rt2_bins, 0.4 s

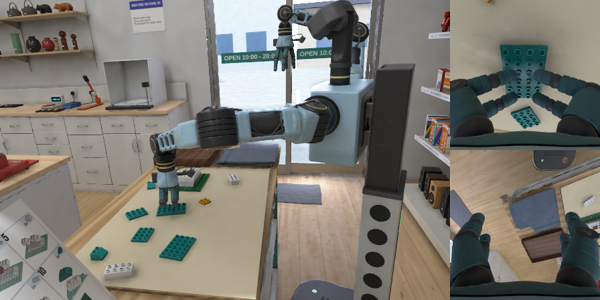R 359 -309 426, 0 0 -100, 0 100 0, 112, tips 19 -66 131, 19 66 131, -19 66 131, -19 -66 131. L 492 372 30, 0 0 -100, -61 80 0, 20, tips 19 18 110, 19 -18 110, -19 -18 109, -19 18 109. Base. Camera -171 1039 518, 52 -80 -31, -85 -53 -6

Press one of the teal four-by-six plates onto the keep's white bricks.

0 128 128 128 128 128 128 0 128 128 128 128 128 128 128 128 128 128 128 128 129 127 117 128 128 128 211 128 128 128 128 128 128 128 128 128 128 128 128 128 128 128
